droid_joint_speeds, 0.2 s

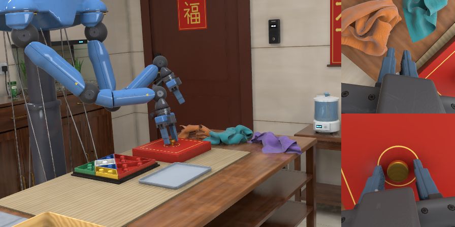R joints -48 36 55 -11 -82 52, 510 202 892, 25 -1 -97, -5 -100 0, 51. L joints 35 2 130 0 -106 -2, 413 454 1036, 35 26 -90, 55 -83 -2, 13. Torso joints 747. Base. Camera 1698 -1468 1386, -57 80 -18, 82 57 -6

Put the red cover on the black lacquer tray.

[0.00, -0.01, 0.00, 0.00, 0.00, 0.00, 0.88, 0.00, 0.00, 0.00, 0.00, 0.00, 0.00, 0.86, 0.000, 0.000, 0.000, 0.00]
